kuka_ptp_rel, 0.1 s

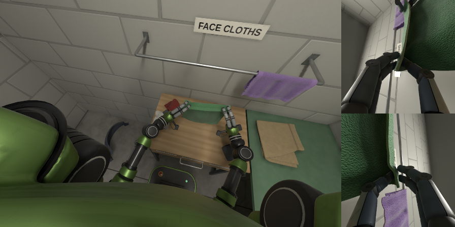R joints 19 -23 117 89 -43 -109, 482 -180 1111, 58 53 62, -74 0 68, 0, tips 0 -10 146, 12 7 148, -12 4 146. L joints -12 -25 123 55 -25 -83, 465 20 1105, 53 -70 49, 68 0 -73, 0, tips 0 9 146, 12 -5 148, -12 -2 147. Torso joints 648. Base. Head 14 60. Camera 96 16 1638, 49 12 -87, 24 -97 0

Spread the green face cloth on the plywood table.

R: PTP_REL {A1 -0.73, A2 -0.16, A3 0.08, A4 -0.34, A5 0.97, A6 0.45}
L: PTP_REL {A1 0.57, A2 0.27, A3 -0.21, A4 0.64, A5 -0.49, A6 -0.61}
